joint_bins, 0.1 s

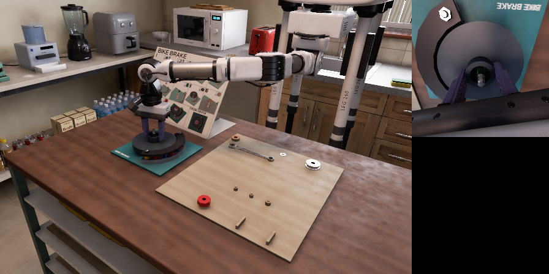R joints -6 98 98 69 80 85 102, 797 -303 59, 0 0 -100, 26 -97 0, 46. Torso joints 661. Base. Camera 1441 361 536, -73 -51 -46, -58 81 2

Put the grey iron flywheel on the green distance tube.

128 128 128 128 128 128 128 84 128 128 128 128
